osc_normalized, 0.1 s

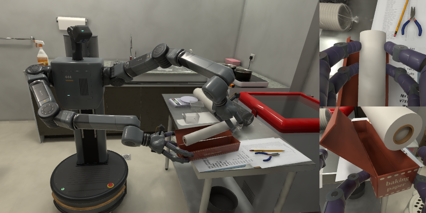R 575 564 46, 7 97 -22, 100 -7 0, 151, tips 22 -86 176, 22 86 176, -22 70 175, -22 -14 177. L 556 790 163, -30 58 -76, 95 26 -18, 35, tips 22 27 175, 22 -28 176, -22 -29 176, -22 29 175. Camera 1364 288 613, -90 16 -40, 16 99 5

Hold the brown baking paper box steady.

[0.000, 0.000, 0.000, 0.000, 0.000, 0.000, -1.00, 0.000, 0.000, 0.000, 0.000, 0.000, 0.000, 0.000, 0.000, 0.000, 0.000, 0.000, 0.000, 0.000, -0.001, -0.018, -0.016, 0.008, 0.001, 0.73, 0.000, 0.000, 0.000, 0.000, 0.000, 0.000, 0.000, 0.000, 0.000, 0.000, 0.000, 0.000]
